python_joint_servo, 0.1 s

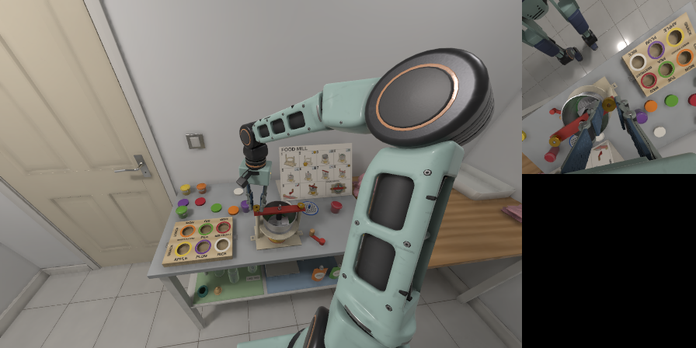R joints 39 25 61 108 -25 62 -128, 457 82 1081, 0 0 -100, 33 94 0, 28. Torso joints 406. Base. Camera 7 124 1558, 80 -10 -59, -13 -99 0
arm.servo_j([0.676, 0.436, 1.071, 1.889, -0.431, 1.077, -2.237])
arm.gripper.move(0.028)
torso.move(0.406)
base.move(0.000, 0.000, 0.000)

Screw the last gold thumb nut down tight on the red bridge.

arm.servo_j([0.670, 0.450, 1.062, 1.874, -0.441, 1.082, -2.238])
arm.gripper.move(0.019)
